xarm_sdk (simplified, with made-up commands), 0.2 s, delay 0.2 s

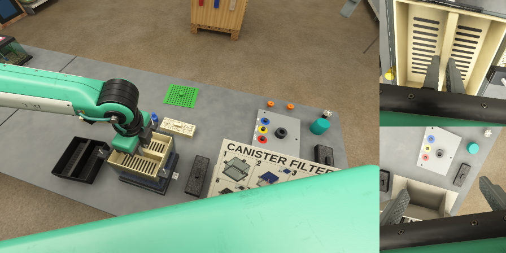R 458 -472 464, 0 0 -100, 0 -100 0, 110. L 388 80 156, 0 1 -100, 88 -48 -1, 11. Base. Camera 125 -15 633, 55 -11 -83, -19 -98 0
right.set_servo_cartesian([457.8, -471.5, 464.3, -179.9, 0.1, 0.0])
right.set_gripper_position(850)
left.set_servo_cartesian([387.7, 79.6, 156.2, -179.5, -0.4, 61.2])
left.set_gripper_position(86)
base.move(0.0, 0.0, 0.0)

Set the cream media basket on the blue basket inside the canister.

right.set_servo_cartesian([457.3, -471.4, 464.6, -180.0, 0.1, 0.0])
left.set_servo_cartesian([387.5, 77.5, 99.2, -179.6, -0.4, 61.1])
left.set_gripper_position(0)
base.move(0.0, -0.1, 0.0)
